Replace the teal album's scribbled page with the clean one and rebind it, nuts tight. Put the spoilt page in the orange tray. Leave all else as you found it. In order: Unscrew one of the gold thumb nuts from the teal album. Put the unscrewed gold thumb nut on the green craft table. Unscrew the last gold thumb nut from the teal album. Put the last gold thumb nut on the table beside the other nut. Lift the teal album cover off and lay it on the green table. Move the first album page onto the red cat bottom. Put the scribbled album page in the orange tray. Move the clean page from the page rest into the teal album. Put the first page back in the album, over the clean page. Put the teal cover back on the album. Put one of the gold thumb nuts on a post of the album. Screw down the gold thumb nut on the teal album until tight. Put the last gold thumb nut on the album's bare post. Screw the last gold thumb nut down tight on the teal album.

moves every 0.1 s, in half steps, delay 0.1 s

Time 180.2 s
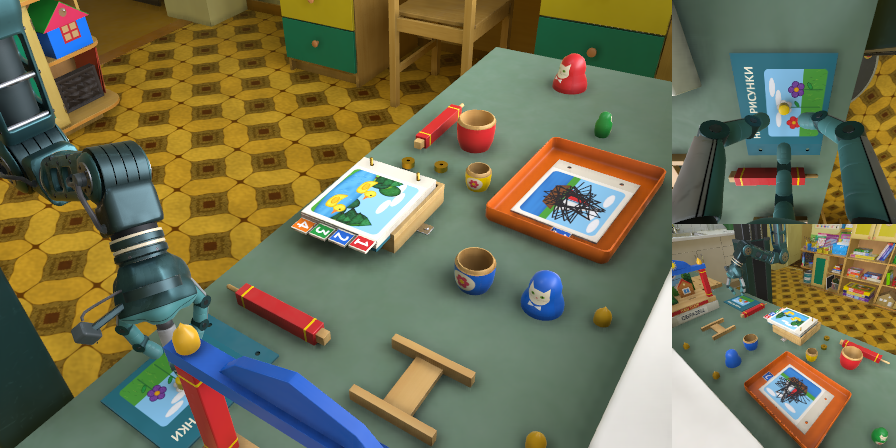C539 R436653377500600500461500592040t500472652i524514653m475514653e383613436

hold
hold
hold
R502508501t500503499i496498499m504498499
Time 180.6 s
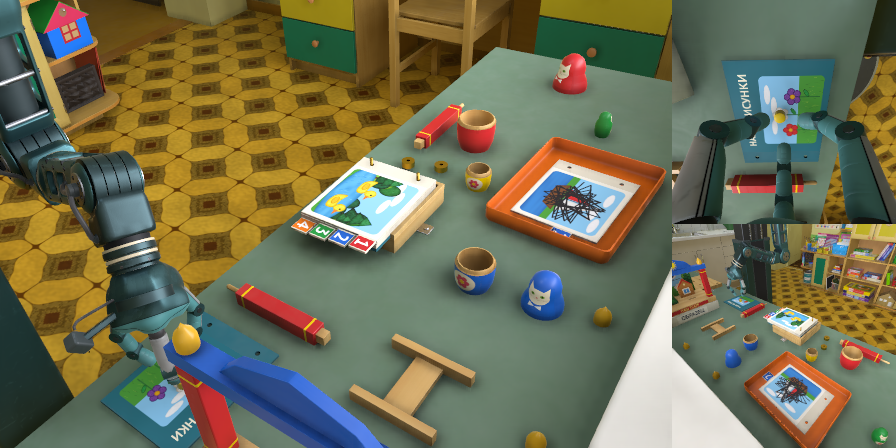C539 R435655376500600500462500592040t500472652i524514653m475514653e382613437

R503516499t500511496i487492494m514492494
R504528495t500504499i495497498m505497498
R505536494t500510496i487493494m513492494
R503536495498498499500t500495502i507504503m493504503
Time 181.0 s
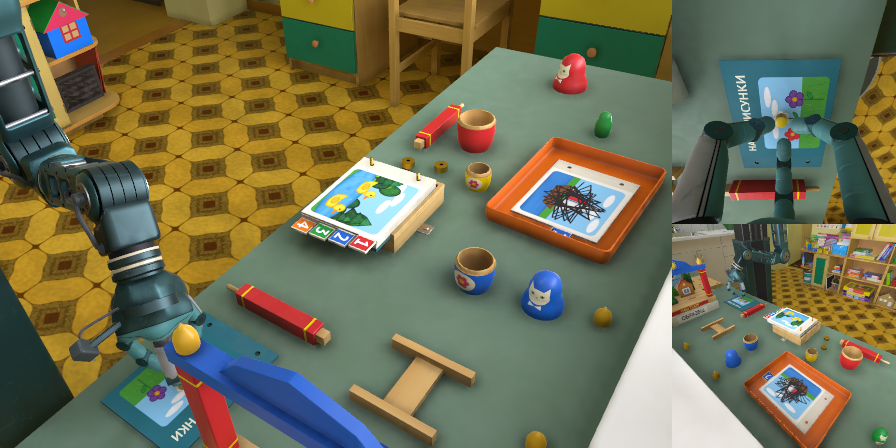C539 R435659375500600501462499592023t500478650i516509649m484509649e382613437

R501528498
R500520500t500493503
R500512500
hold
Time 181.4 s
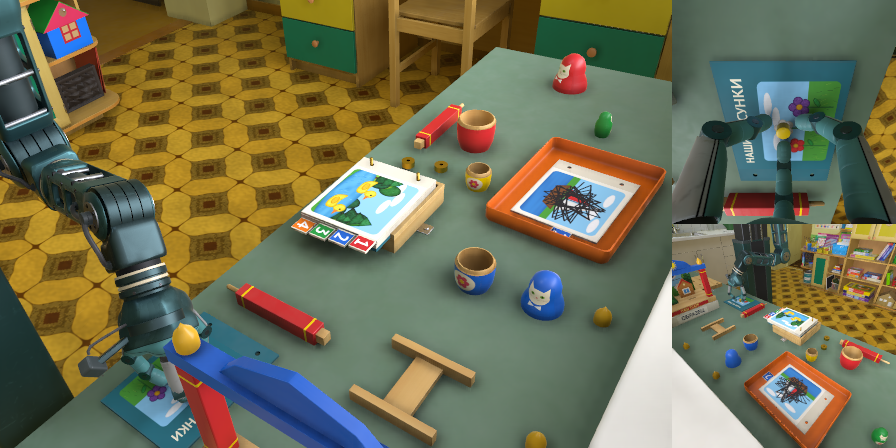C539 R436665375500600500461500592034t500474652i522513652m478513652e382612438

hold
Rt500502500i499499500m502499500
Rt500508500i494496500m507496500
Rt500511500i491495500m510494500
Rt500511500i490494500m510494500
Rt500504498i494497497m506497497
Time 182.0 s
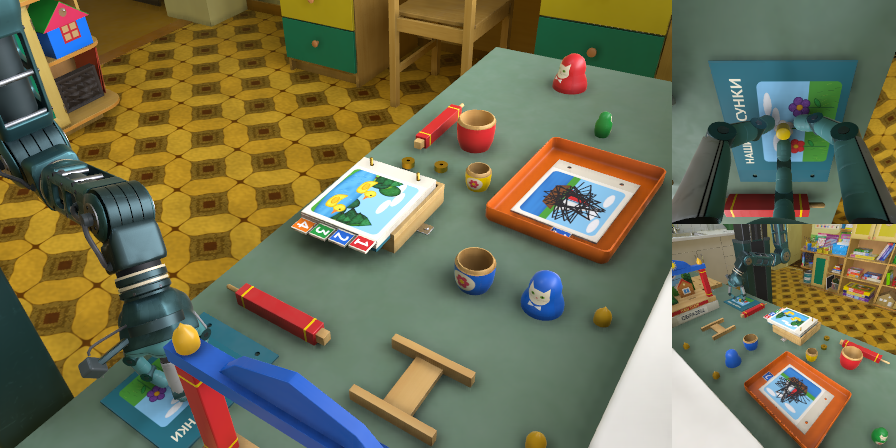C539 R436665375500600500461500592024t500481652i518510652m482510652e382612438

Rt500512493i484491490m517490489
Rt500521487i476486481m527485480
Rt500523486i474485480m528484478
Ri475486481m527484479
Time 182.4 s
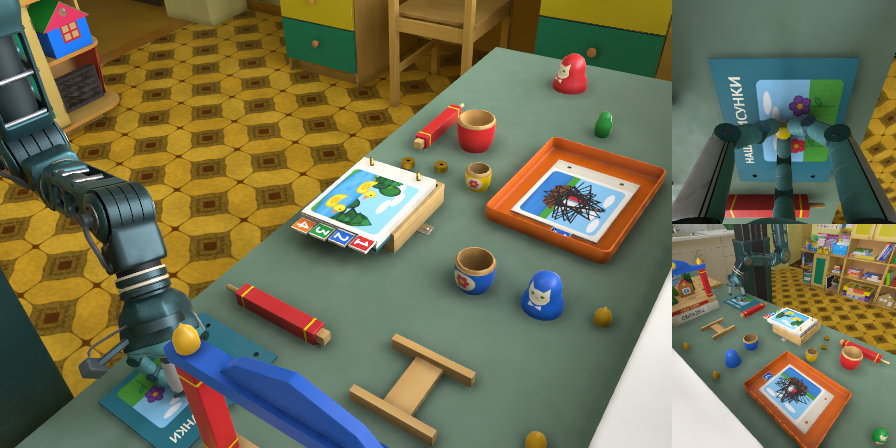C539 R435665375500600500461500592012t500485651i511507650m487507651e382612438

Rt500520489i478487485m524486483
Rt500514492i484491490m518489488
hold
Rt500515492
hold
R500496500
R500490500
R500478500
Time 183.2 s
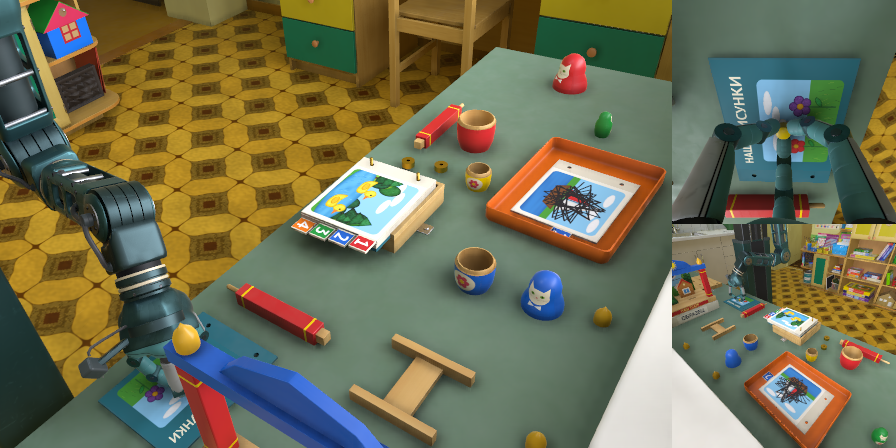C539 R435665375500600500461500592011t500486651i511507650m487507651e382612438

R503468499
R500452500
R500438500t500518490i482489487m521487485
R500428500t500520488i479487485m524485482
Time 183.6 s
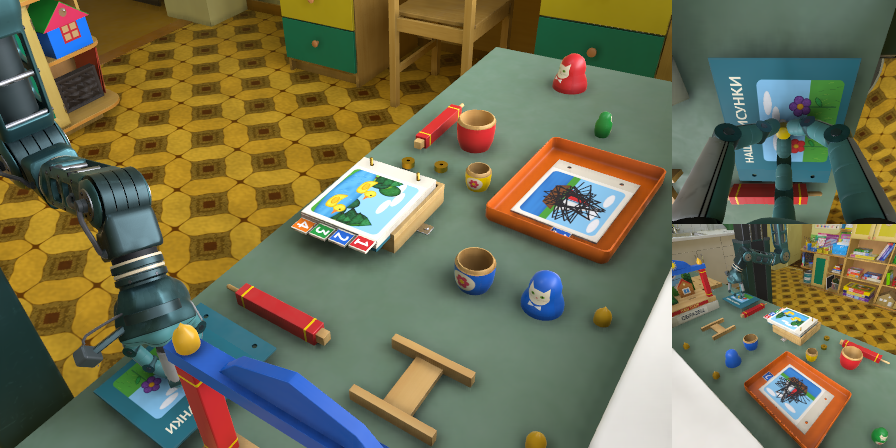C539 R436659375501600499461501592011t500486651i511507650m487507651e382613437

R502426501t500522486i476485482m527484479
R502438501i476485482
R500458500501500503500i477486483m526484480
R500480500t500522487i477486483m526484480
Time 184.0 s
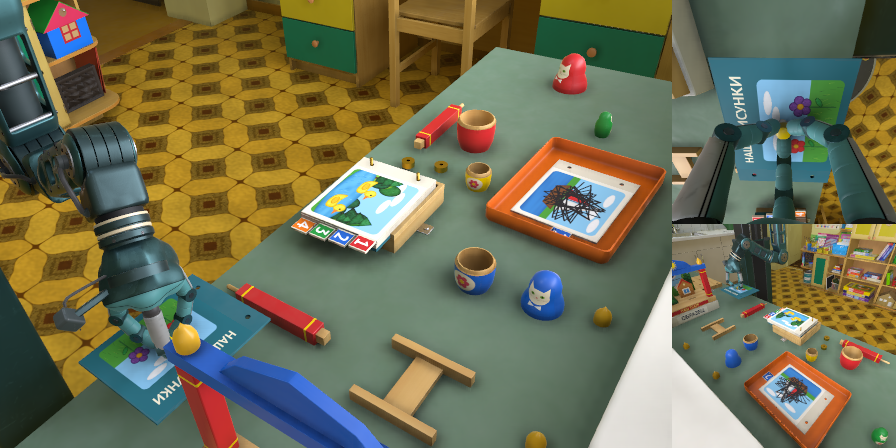C539 R436643375501600499461501592011t500486650i511506650m488507650e386613433

R500492500i477486483m526483480
hold
Ri477485483m526483480
Ri477485483m526483480
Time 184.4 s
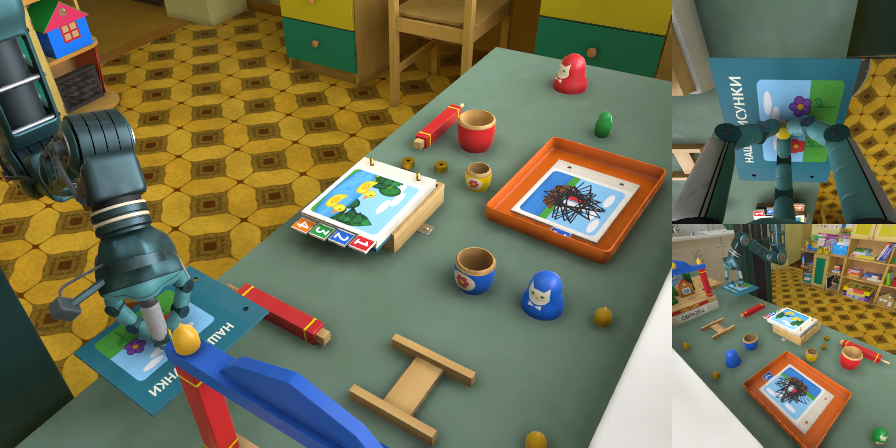C539 R436642375500600500461500592011t500486650i511506650m488507650e387614433

R504498502i477485483m526483480
R507494503501502498500i477485483m526483480
R508492506i477485483m526483480
R508490506500502500500i477485483m526483480
R510490507i477485483m526483480
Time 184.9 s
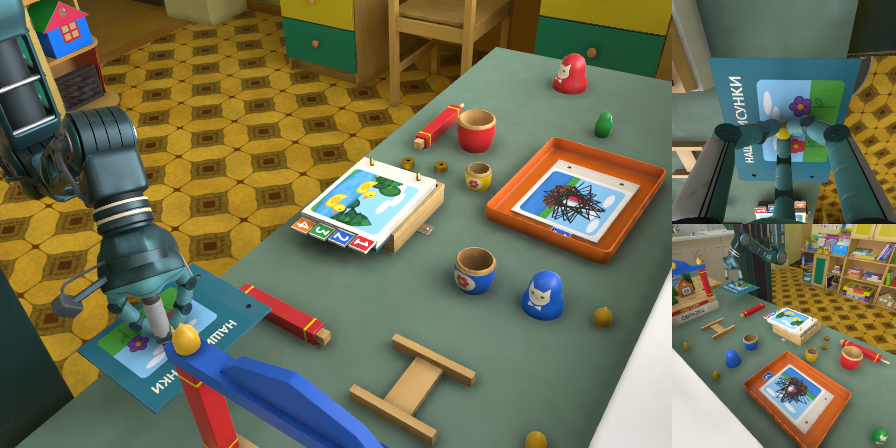C539 R437641376500600500462500592011t500486650i511506650m488507650e387614432

R508492506i477485483m526483480
R505496504i477485483m526483480
Ri477485483m526483480
Ri477485483m526483480
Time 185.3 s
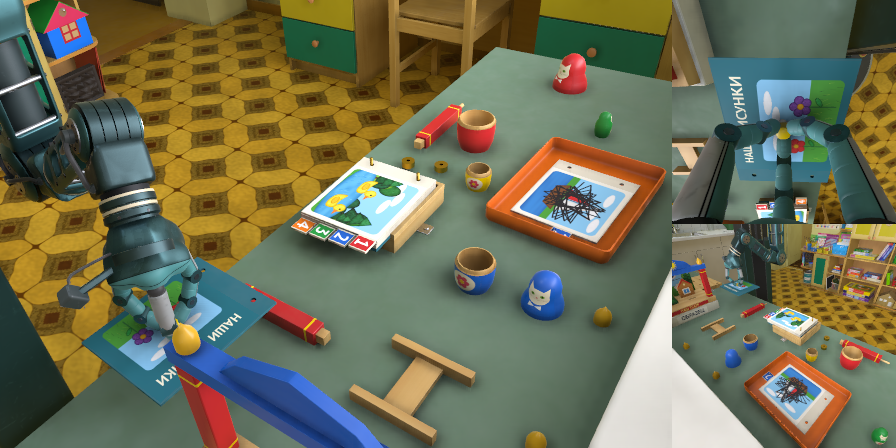C539 R438639377500600500462500593011t500486650i511506650m488507650e388614431

Ri477485483m526483479
Ri477485483m526483479
Ri477485483m526483479
Ri477485483m526483479e496492503
Ri477485483m526483479e493486505
R499502502i477485483m526483479e491480509
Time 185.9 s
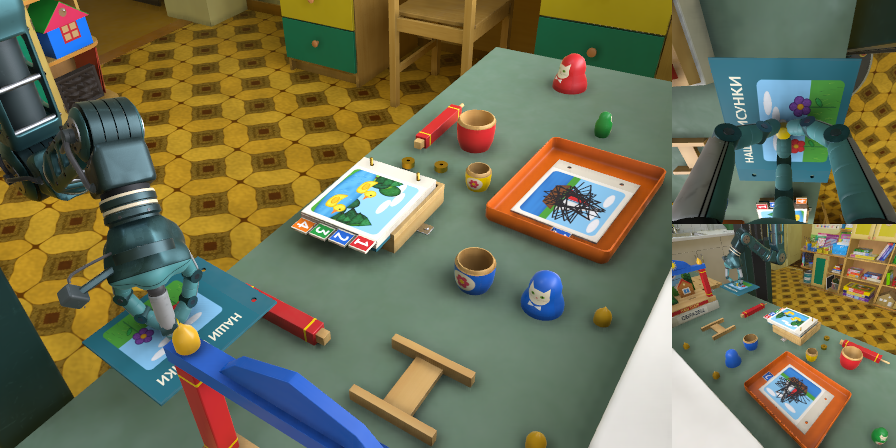C539 R438639377500600500462500593011t500486650i511506650m488507650e388613431

Ri478485483m526483479e488476510
Ri478485483m526482479e488470510
Ri478485483m526482479e488466510
Ri478485483m526482479e488462510
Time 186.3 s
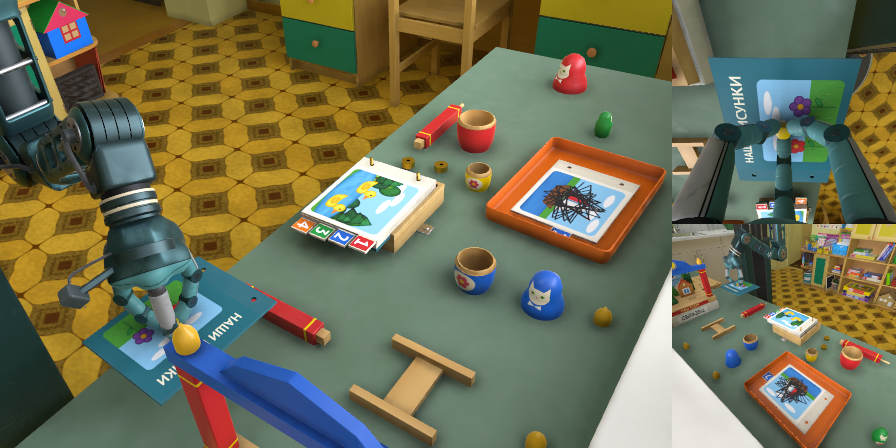C539 R438639377500600500462500593011t500486650i511506650m488507650e386608433

Ri478485483m526482479e488458510
Ri478485483m526482479e488456510
Ri478485483m526482479e489456508
Rt500522486i478485483m526482479e491456509
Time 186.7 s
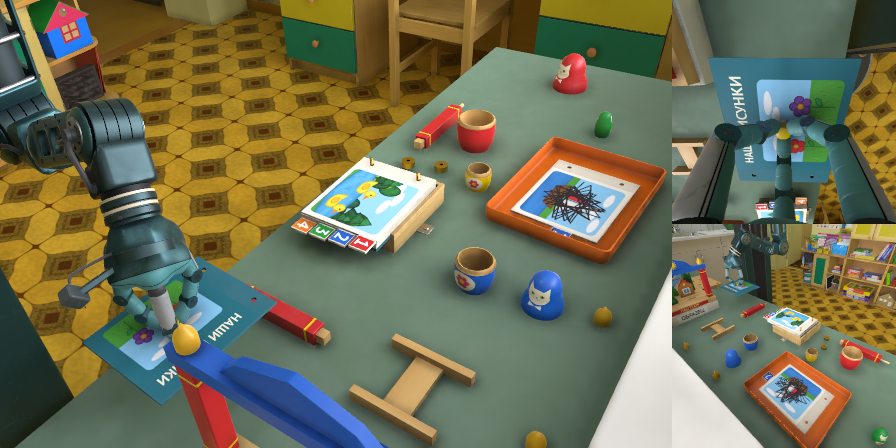C539 R438639377500600500462500593011t500486650i511506650m488507650e383598435

Ri478485483m526482479e492456507
Ri478485483m526482479e493456505
Ri478485483m526482479e496456505
Ri478485483m526482479e496456503
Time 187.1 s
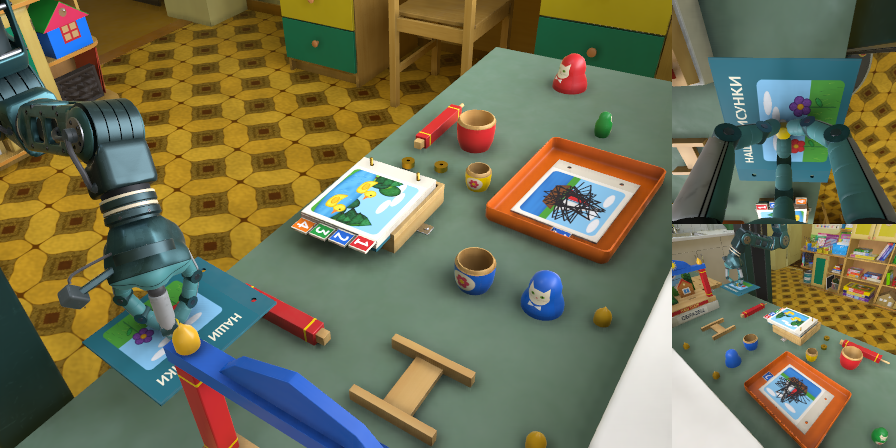C539 R438639377500600500462500593011t500486650i511506650m488507650e382591436

Ri478485483m526482479e496456503
Ri478485483m526482479e499456502
Ri478485483m526482479e499456502
Ri478485483m526482479e500456500
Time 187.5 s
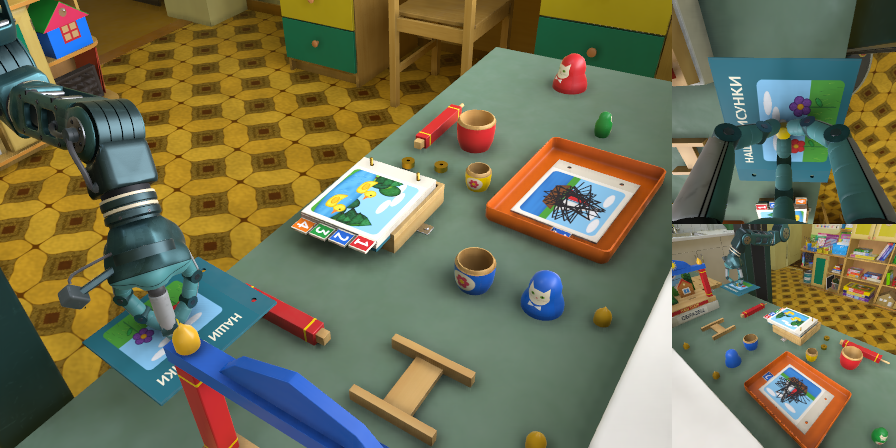C539 R438639377500600500462500593011t500486650i511506650m488507650e382580436

R500498500i478485484m526482479e501464498
Ri478485484m526482479e501472498
Ri478485484m526482479e501478498
Ri478485484m526482479
